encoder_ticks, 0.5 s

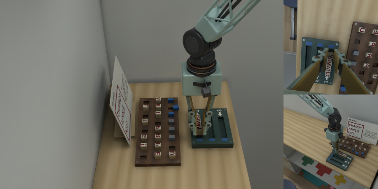R joints -45 41 103 0 36 45, 569 548 941, -1 0 -100, 0 100 0, 19. Torso joints 144. Base. Camera -440 648 1850, 80 7 -60, 4 -100 -6
1532,2513,3223,2052,2462,2563,19,144,0,0,2048

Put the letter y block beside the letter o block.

1533,2524,3223,2052,2449,2562,11,144,0,0,2048
